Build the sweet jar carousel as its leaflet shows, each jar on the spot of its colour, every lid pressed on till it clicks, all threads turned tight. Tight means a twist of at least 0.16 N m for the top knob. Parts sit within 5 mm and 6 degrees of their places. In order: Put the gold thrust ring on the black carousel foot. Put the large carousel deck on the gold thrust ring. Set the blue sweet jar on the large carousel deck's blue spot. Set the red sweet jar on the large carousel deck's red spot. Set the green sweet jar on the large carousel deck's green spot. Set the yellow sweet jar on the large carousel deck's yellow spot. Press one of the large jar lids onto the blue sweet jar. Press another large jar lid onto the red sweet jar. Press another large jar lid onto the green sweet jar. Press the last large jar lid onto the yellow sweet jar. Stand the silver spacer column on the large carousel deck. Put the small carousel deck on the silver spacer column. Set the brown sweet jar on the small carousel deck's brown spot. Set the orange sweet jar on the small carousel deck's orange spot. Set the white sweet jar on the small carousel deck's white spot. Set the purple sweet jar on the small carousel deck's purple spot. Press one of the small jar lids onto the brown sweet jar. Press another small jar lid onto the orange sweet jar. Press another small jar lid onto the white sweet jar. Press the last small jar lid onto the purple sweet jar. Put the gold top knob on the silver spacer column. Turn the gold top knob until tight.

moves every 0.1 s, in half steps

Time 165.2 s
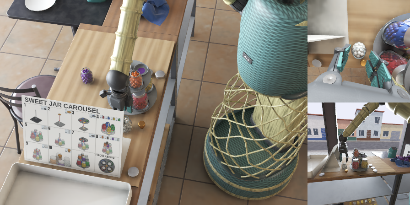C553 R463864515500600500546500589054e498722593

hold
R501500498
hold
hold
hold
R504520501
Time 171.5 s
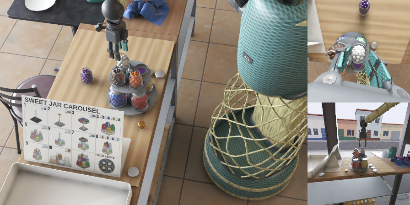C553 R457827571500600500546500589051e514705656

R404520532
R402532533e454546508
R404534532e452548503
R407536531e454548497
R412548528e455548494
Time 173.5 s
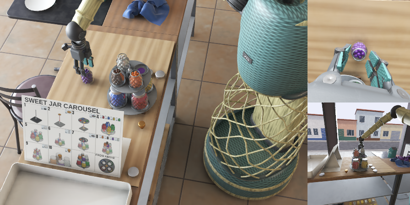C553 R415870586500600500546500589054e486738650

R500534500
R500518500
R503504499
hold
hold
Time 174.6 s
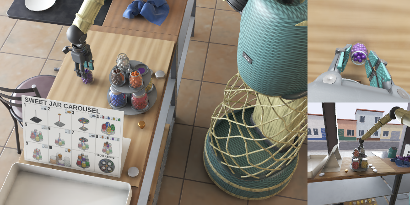C553 R415874586500600500546500589042e484740649

hold
hold
R500496500
R500472500
R503442499
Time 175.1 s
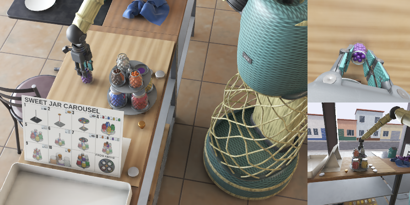C553 R414872586500600500546500589038e485739649

R503410499
R503394499e534456524
R501388498e534458524
R500390500e535458520
R500390500e535460515
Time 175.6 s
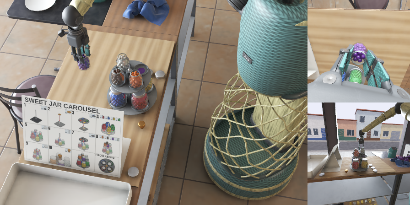C553 R415845586500600499546500589038e494728655

R503388497e534460513
R510390491e535460509
R522394483e536458505
R544412470e539456500
R566430457e540454496
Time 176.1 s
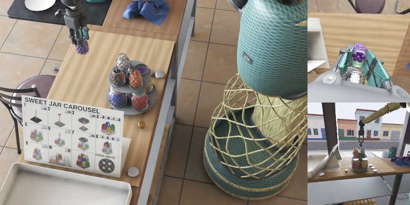C553 R420818583500600500546500589038e504717658

R581454445e538458491
R589472442
R595484447
R599486454
R603486465
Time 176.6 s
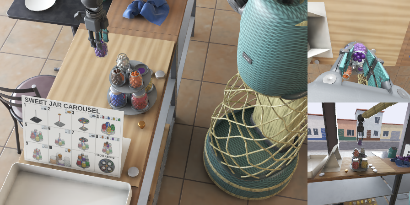C553 R443810569500600500546500589038e514705655

R607488472
R608490481
R607496490
R603516494
R593538497e522486504
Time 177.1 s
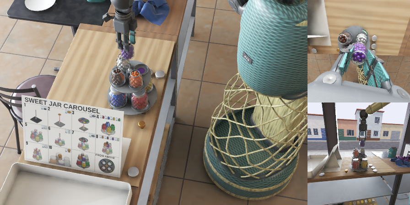C553 R472810565499600500546500589038e527696656

R565562497e499498491
R536572497e482506480
R515560499
R504540500
R502518501
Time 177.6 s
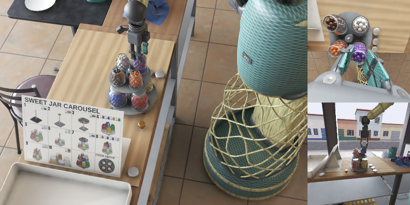C553 R481825565500600500546500589038e524697652

R503506499
R501502498
hold
hold
hold
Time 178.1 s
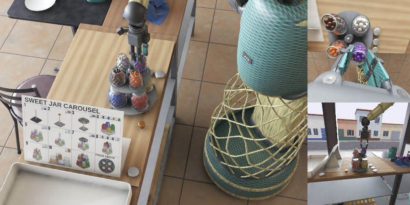C553 R481826564500600500546500589038e524697652

R501512503
R501526503
R501532503
R500526500
R502514501
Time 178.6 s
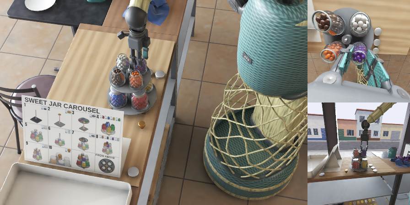C553 R481833565500600500546500589038e521698649

hold
hold
hold
R501500498500500500513
hold
hold
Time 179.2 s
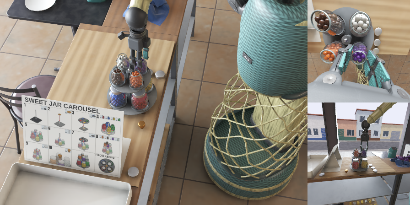C553 R481833565500600500546500589050e521699649

hold
R501486503
R505464508
R520456525500500500504
R543466551
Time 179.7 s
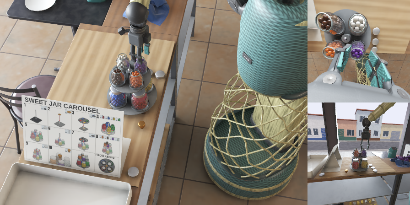C553 R483827568500600500546500589055e525697654

R557488569500500500503
R561508577
R559530574
R554548566502500501503e522502536
R543568551
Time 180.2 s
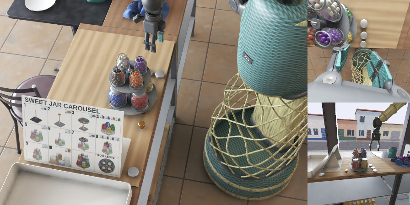C553 R498832587499600499546501589061e537696670

R528584534
R514596518
R506600507
R502600501
R501600498e429522389
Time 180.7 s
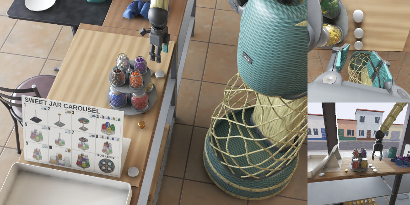C553 R502857592500600500546500589061e523697652

R501594498e434526382
R500584500e447524375
R500566500e463520383
R501544498e480514407
R500524500e492508437
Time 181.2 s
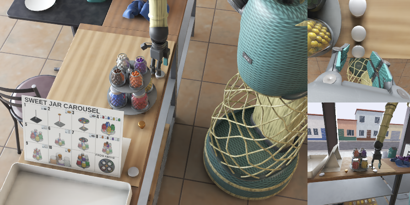C553 R502877592500600500546500589061e510704623

R500512500e498504465
Re500502483
Re500500494
Re501498498
Re501500498
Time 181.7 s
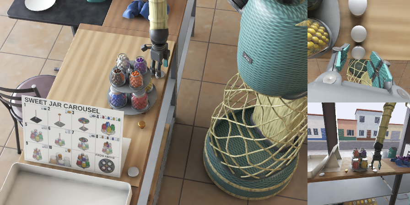C553 R502879592500600500546500589061e510704618

Re500500500
Re500500500
Re500500500
Re500500500
Re500500500
R501510498
R501530498e489516434
R501540496e480528430
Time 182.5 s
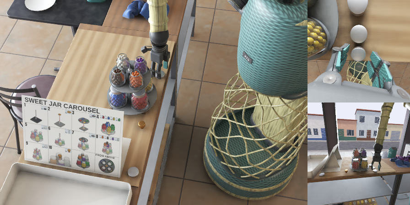C553 R502883592499600500546500589061e509706611

R501538496501500498500
R502526501
Re480516529
Re495504513
R499498497e501500503
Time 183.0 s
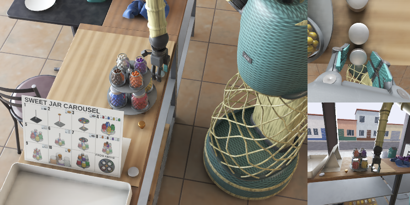C553 R503888591500600500546500589061e503711611

Re499500502
Re499500502
R499500502500500500468e499500502
Re500500500
Re500500500
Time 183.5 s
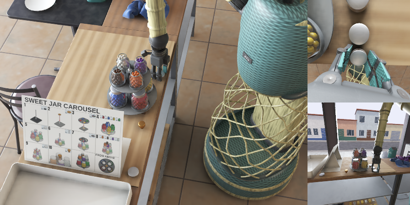C553 R502888591500600500546500589044e503711611

Re500500500
Re500500500
Re500500500
R503486499e517484489
R501460498499500502500e534464513
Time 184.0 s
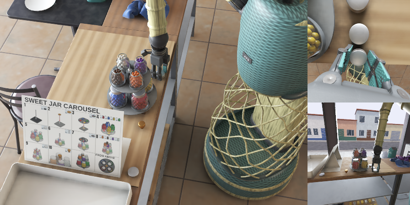C553 R502886591500600500546500589044e504710610

R500438500e535458586
R502422501e535464650
R501414503e543472667
R502404501e555474658
R503394497501500498500e565478645
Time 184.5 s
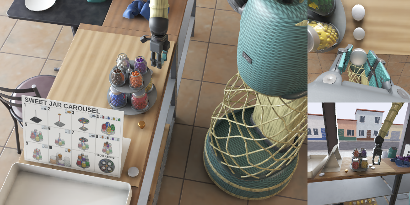C553 R502863592499600499546501589044e517700644

R501390496e572482626
R498392495e571488606
R490396488e560492583
R480398473e545494556
R468410456e520498521
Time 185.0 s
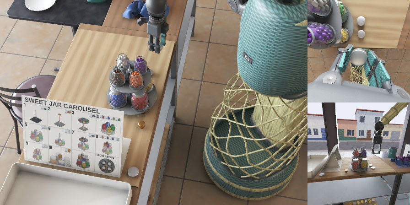C553 R500834588499600500546501589044e534696670

R455426440
R442446427
R435462419
R432474416
R432480414
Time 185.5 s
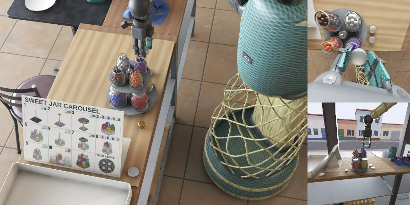C553 R484822568500600501546499589044e528696659

R434482415
R434484415
R438488421
R445494430
R463508456
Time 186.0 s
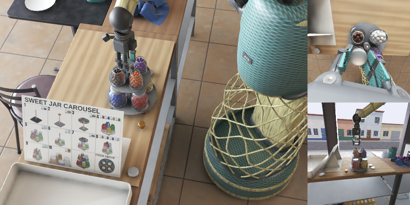C553 R468819547501600500546499589043e517699640

R484520479
R496520494
R498512499
hold
hold
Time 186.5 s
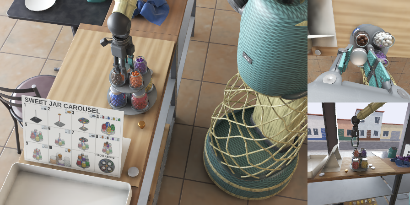C553 R466823546500600500546500589043e514701636

hold
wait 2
R479506509
R461512519
R455512521
R465512519e480518514
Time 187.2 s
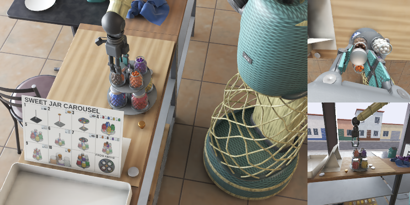C553 R460825549500600500546500589043e511704638

R481514510
R495516502
R501520498
R503520499
R502520501
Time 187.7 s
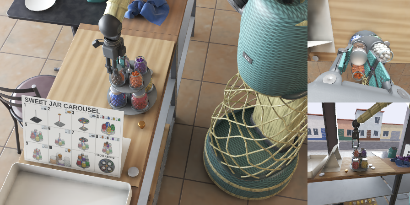C553 R457829550500600500546500589043e508706638

R500520500
R501520498
R501518498
R502516501
hold
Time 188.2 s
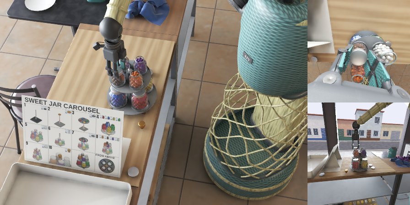C553 R457832550500600500547500589044e507707636

hold
R501504503
R502496501
R502488501
R502484501
R500486500
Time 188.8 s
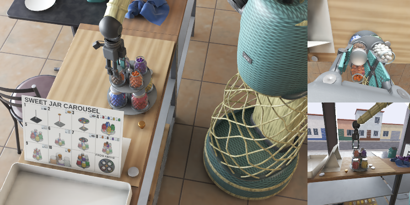C553 R457831550500600500546500589043e508707637

hold
hold
R501500498
hold
hold
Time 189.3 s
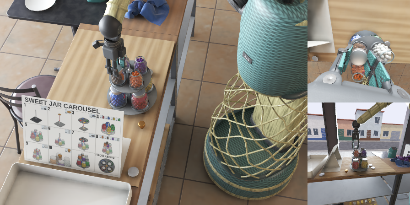C553 R457830550500600500546500589043e508706637

hold
R502506501
R502512501500500500513
R500510500
hold
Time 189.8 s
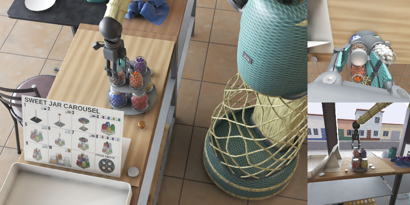C553 R457832550500600500546500589057e507707637

hold
R502494501
R502474505
R505456515
R514458546
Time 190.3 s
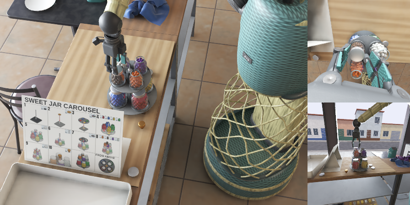C553 R458826553500600500546500589057e510705640

R524472578500500500503
R528492594
R534506596
R546514588e536500580
R557514582e542498576
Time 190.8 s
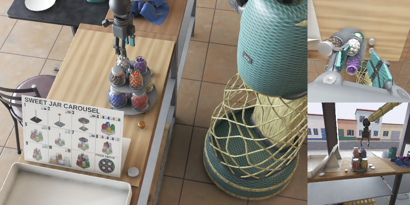C553 R467826577500600499546501589060e520703662

R569514576e547494567
R577516566e549492557
R575532555e538494540
R568552545e521498523
R548576531
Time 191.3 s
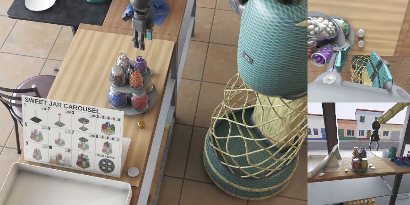C553 R486835592499600499546501589060e530702676

R527592519
R510600506
R502600501e434520436
R503600499e432526431
R502600501
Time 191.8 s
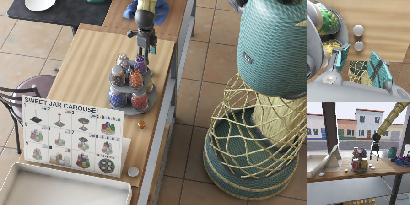C553 R488862594500600500546500589060e516706662

R500590500
R501576498
R503554499
R500534500
R500518500e487510484
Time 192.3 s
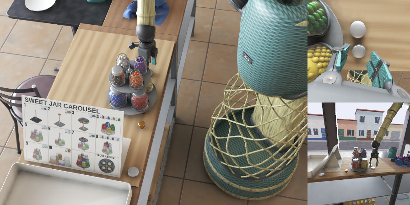C553 R488878594500600500546500589060e504712644

R500508500
hold
hold
hold
R500520500
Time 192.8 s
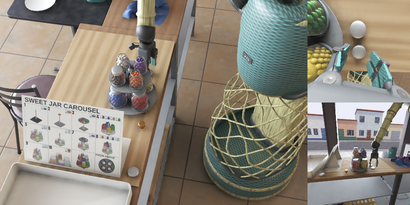C553 R488879594500600500546500589060e503713644

R498540499
R496542499
R498532499
R504518501
hold
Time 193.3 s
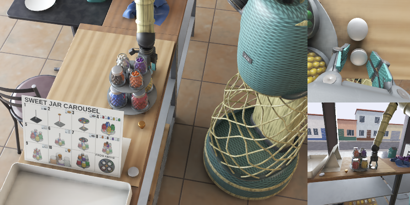C553 R488888594500600500546500589060e498717633

hold
hold
R500500500500500500469
hold
hold
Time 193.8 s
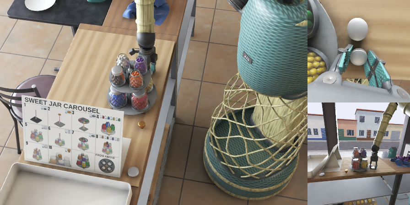C553 R488888594500600500546500589044e498716633

hold
R500494500
R500472500
R500444500
R503418499e547468595
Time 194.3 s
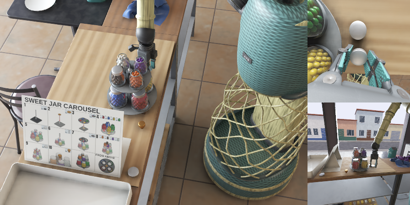C553 R488880594500600500546500589043e502713640

R503402499e561466605
R501396498e567468599
R501394498e568472590
R500394500e567476581
R501394498e566480573
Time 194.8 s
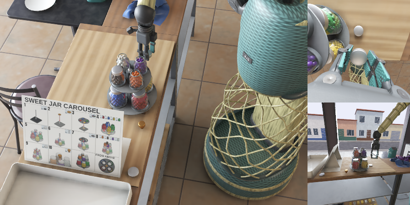C553 R488851594500600499546501589043e520705666

R500394494e563482558
R503396486e558482544
R512410464e541480511
R519428439e522476476
R524452415e501474442
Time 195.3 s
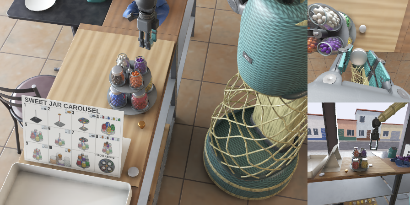C553 R491828585499600500547500589043e533698673

R525474400e485478421
R517488395
R504490394
R487490394
R475492396
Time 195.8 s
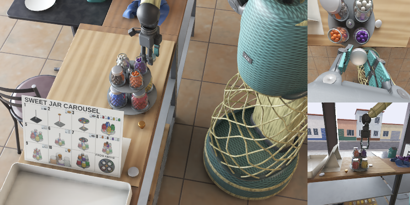C553 R492824557500600501546499589043e528694649

R469494407
R468494421
R475496443
R485498462
R493498480
